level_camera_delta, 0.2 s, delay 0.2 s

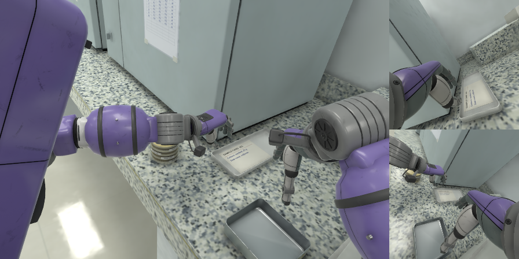R 205 361 361, 0 100 0, 15 0 99, 96, tips 15 -12 123, 21 106 124, 4 106 125, -13 107 122. L 123 468 603, 41 85 33, -58 53 -62, 30, tips 15 -24 124, 21 -69 125, 4 -69 125, -12 -70 122. Camera 576, 5 59 81, 100 -8 0

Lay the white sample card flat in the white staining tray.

R500500500 L499486496500500500499t500500500i501500500m500500500
